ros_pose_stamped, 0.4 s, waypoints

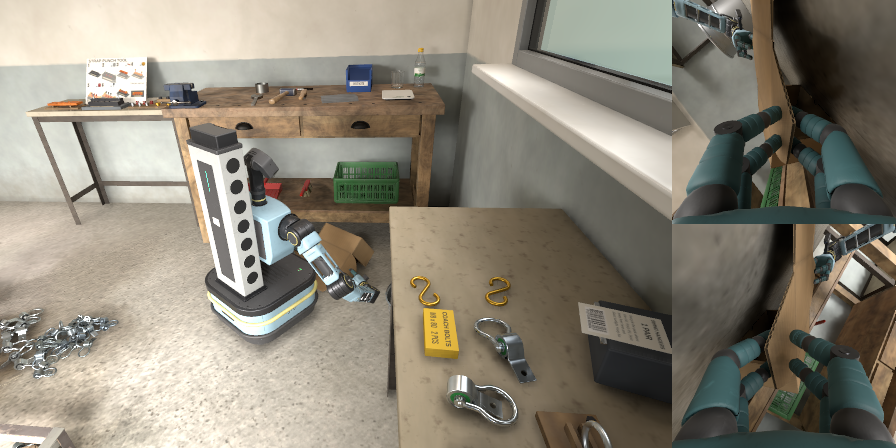R 420 -187 88, 35 93 -11, -48 28 83, 10, tips 18 -13 131, 19 14 131, -19 13 131, -19 -14 131. L 421 209 89, 36 -93 -11, 49 29 -82, 0, tips 19 6 131, 19 -8 130, -19 -8 131, -19 6 130. Base. Camera -823 -1294 1327, 63 60 -49, 68 -73 -4
right_pose: {position: {x: 0.4205, y: -0.1870, z: 0.0878}, orientation: {x: -0.081, y: 0.739, z: 0.595, w: 0.304}}
right_gripper: {position: 0.0105}
right_thumb: {thumb_x: 0.0185, thumb_y: -0.0131, thumb_z: 0.1312}
right_index: {index_x: 0.0186, index_y: 0.0135, index_z: 0.1310}
right_middle: {middle_x: -0.0186, middle_y: 0.0133, middle_z: 0.1311}
right_ring: {ring_x: -0.0186, ring_y: -0.0137, ring_z: 0.1310}
left_pose: {position: {x: 0.4214, y: 0.2088, z: 0.0888}, orientation: {x: 0.085, y: 0.741, z: -0.590, w: 0.310}}
left_gripper: {position: 0.0000}
left_thumb: {thumb_x: 0.0186, thumb_y: 0.0056, thumb_z: 0.1310}
left_index: {index_x: 0.0186, index_y: -0.0084, index_z: 0.1303}
left_middle: {middle_x: -0.0186, middle_y: -0.0083, middle_z: 0.1311}
left_ring: {ring_x: -0.0186, ring_y: 0.0061, ring_z: 0.1305}
base: {forward: 0.0000, left: 0.0000, turn_left: 0.000}

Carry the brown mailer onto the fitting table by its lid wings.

right_pose: {position: {x: 0.4197, y: -0.1872, z: 0.0870}, orientation: {x: -0.081, y: 0.739, z: 0.595, w: 0.304}}
right_gripper: {position: 0.0000}
right_thumb: {thumb_x: 0.0184, thumb_y: -0.0045, thumb_z: 0.1297}
right_index: {index_x: 0.0186, index_y: 0.0042, index_z: 0.1288}
right_middle: {middle_x: -0.0186, middle_y: 0.0038, middle_z: 0.1290}
right_ring: {ring_x: -0.0186, ring_y: -0.0044, ring_z: 0.1289}
left_pose: {position: {x: 0.4204, y: 0.2085, z: 0.0896}, orientation: {x: 0.084, y: 0.742, z: -0.589, w: 0.309}}
left_thumb: {thumb_x: 0.0186, thumb_y: -0.0053, thumb_z: 0.1260}
left_index: {index_x: 0.0186, index_y: 0.0058, index_z: 0.1233}
left_middle: {middle_x: -0.0186, middle_y: 0.0082, middle_z: 0.1230}
left_ring: {ring_x: -0.0186, ring_y: -0.0088, ring_z: 0.1225}
base: {forward: 0.0000, left: 0.0001, turn_left: 0.000}
